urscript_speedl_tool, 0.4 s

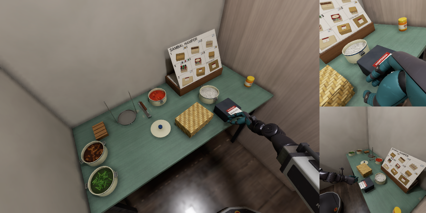R 331 733 465, -73 62 31, 48 14 86, 16, tips 15 32 122, 24 63 123, 6 63 123, -9 32 78, -18 33 70. Base. Camera 847, -8 77 63, 99 11 0

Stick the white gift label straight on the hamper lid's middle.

speedl(in_tool([-0.019, 0.036, -0.037, -0.21, -0.20, -0.64]), a=5)
rq_move(212)
set_thumb([0.000, 0.000, 0.000])
set_index([0.000, 0.000, 0.000])
set_middle([0.000, 0.000, 0.000])
set_ring([0.000, 0.000, 0.000])
set_little([0.000, 0.000, 0.000])
set_base([0.000, 0.000, 0.000])
